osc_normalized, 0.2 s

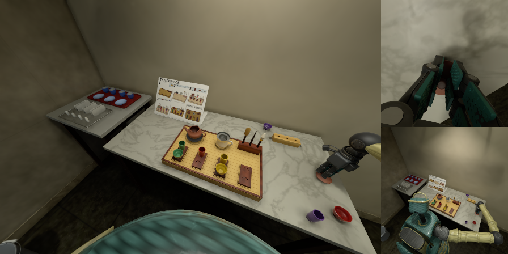R 697 -489 37, 1 0 -100, 57 -82 0, 15. Base. Camera 128 30 653, 69 28 -67, 38 -93 0

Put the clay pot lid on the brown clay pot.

[0.000, 0.001, 0.043, 0.000, 0.000, 0.000, 0.85, 0.000, 0.000, 0.000]
